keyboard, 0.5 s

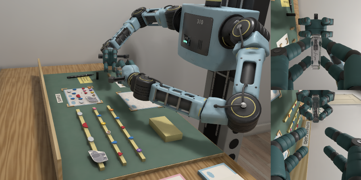R -90 309 1069, 12 0 -99, 0 -100 0, 28, tips 19 -22 131, 19 22 131, -19 22 131, -19 -22 131. L -38 310 992, -38 0 93, 0 -100 0, 8, tips 19 12 130, 19 -12 131, -19 -12 130, -19 12 131. Base. Camera 451, 2 37 93, 100 -5 0

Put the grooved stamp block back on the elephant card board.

R> d23 r1 s53 L> x8
